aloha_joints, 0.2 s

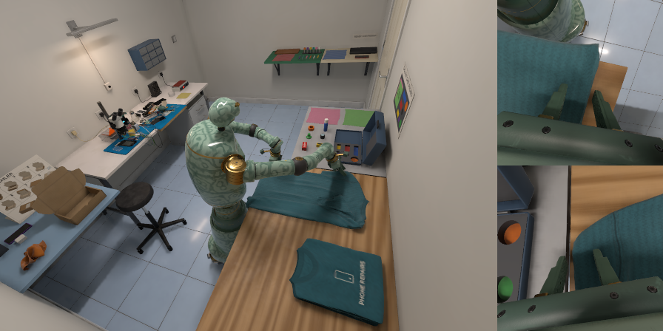R joints 89 13 -101 45 -145 71 58, 743 -216 830, 51 -29 -81, -49 -87 0, 43. L joints 66 15 -76 106 118 -139 -82, 376 31 819, -11 9 -99, 65 76 -1, 42. Torso joints 269. Base. Camera -20 -1035 1884, 16 73 -67, 93 -33 -14
[1.152, 0.253, -1.320, 1.855, 2.056, -2.420, -1.435, 0.38, 1.560, 0.222, -1.754, 0.785, -2.531, 1.238, 1.008, 0.39, 0.269, 0.000, 0.000, 0.000]

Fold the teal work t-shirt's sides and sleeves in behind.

[1.138, 0.253, -1.317, 1.848, 2.038, -2.417, -1.448, 0.38, 1.538, 0.206, -1.748, 0.743, -2.528, 1.209, 1.003, 0.39, 0.269, 0.000, 0.000, 0.000]
